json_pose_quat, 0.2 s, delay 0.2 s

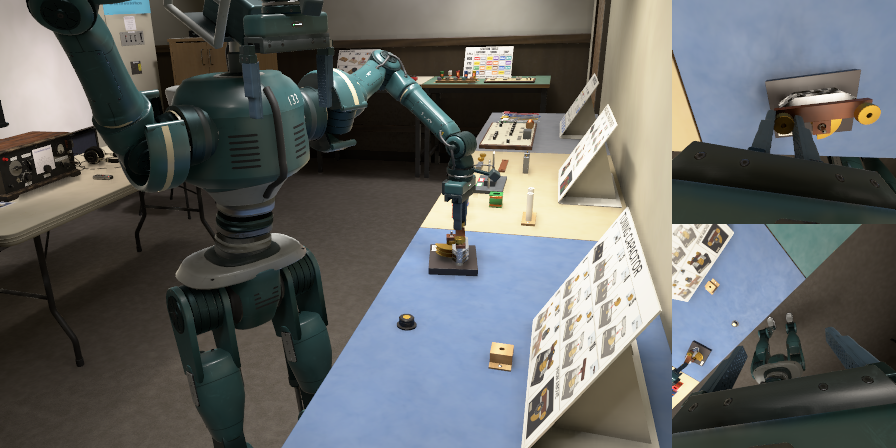R 393 -137 510, 0 0 -100, 0 -100 0, 110. L 158 548 92, 1 1 -100, 33 -94 0, 25. Base. Camera 1083 -634 631, -73 60 -34, 65 76 -4
{"right": {"position": [0.393, -0.137, 0.510], "rotation": [0.000, -1.000, 0.000, 0.000], "gripper": 0.110}, "left": {"position": [0.158, 0.548, 0.092], "rotation": [0.002, -0.986, -0.168, -0.006], "gripper": 0.025}, "base": [0.000, 0.000, 0.000]}

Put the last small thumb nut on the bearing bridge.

{"left": {"gripper": 0.038}}
